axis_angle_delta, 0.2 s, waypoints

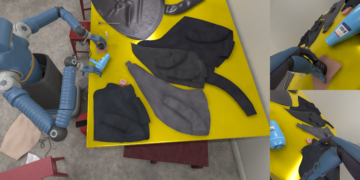R 619 -131 962, 0 0 -100, 100 0 0, 116, tips 15 -27 139, 23 111 142, 6 111 142, -11 111 137. L 656 271 781, 22 -2 -97, -97 11 -22, 61, tips 15 -4 144, 23 -78 143, 6 -81 142, -11 -75 138. Camera 923 -855 2292, 2 39 -92, 100 -7 0

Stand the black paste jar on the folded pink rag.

right position: 0.0 0.0 0.0; rotation: 0.67 -0.75 -0.03 0.1
left position: 0.0 0.0 0.0; gripper: 6.2; thumb: 0.0 0.1 0.0; index: 0.0 0.0 0.0; middle: 0.0 -0.1 0.0; ring: 0.0 -0.1 0.0
